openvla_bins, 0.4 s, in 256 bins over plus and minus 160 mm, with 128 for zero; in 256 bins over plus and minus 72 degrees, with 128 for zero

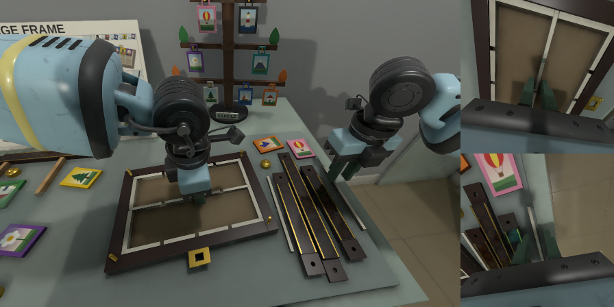R 249 49 423, 0 71 71, 99 -10 10, 28. L -66 88 396, 0 70 72, 23 70 -68, 15. Base. Camera 376, 0 -71 -70

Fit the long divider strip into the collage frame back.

127 136 128 128 128 128 42 128 119 119 128 128 128 34 128 128 128
